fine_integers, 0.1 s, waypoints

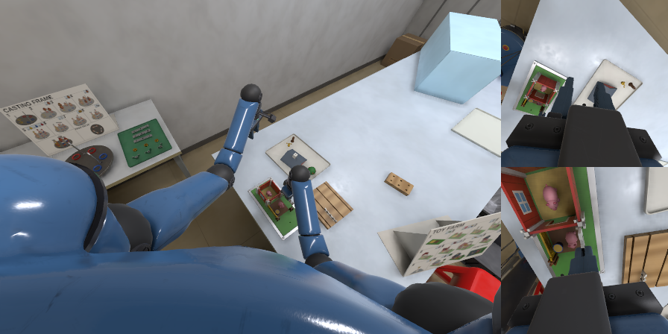R 446 -98 107, -1 0 -100, 73 -69 -1, 3. L 653 130 294, 12 -2 -99, 94 -33 12, 36. Base. Camera 97 16 893, 51 12 -85, 23 -97 0
44556,-9765,10714,-28815,-12424,101,339,65296,13034,29377,24889,17691,1319,3641,0,0,0

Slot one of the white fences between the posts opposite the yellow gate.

44594,-9743,7770,-28775,-12564,-49,0,65314,13015,29366,24902,17661,1396,3641,11,13,-8
